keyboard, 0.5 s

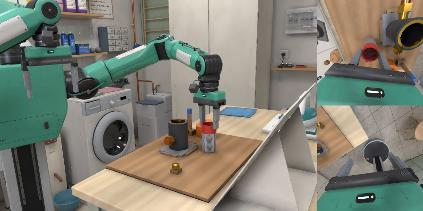R -296 121 746, 0 100 0, -84 0 -55, 110. L 167 297 936, 0 100 0, -60 0 80, 51. Camera 413, -1 23 97, 100 5 0

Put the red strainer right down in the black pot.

L> r23 q11 x11
